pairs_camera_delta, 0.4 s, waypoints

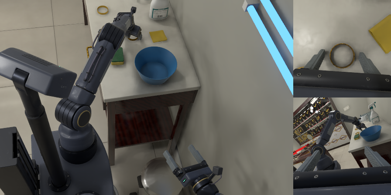R 115 189 1219, -48 -71 51, 78 -8 62, 110. L -76 -342 1891, 12 15 98, 91 39 -17, 84. Camera 1400, 8 -56 -83

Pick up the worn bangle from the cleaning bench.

R: position x=+0 y=+0 z=+0 rotation rx=+0.1 ry=+0.0 rz=+0.0 | L: position x=+0 y=-1 z=+0 rotation rx=+0.2 ry=+0.5 rz=-0.1 grip=-32
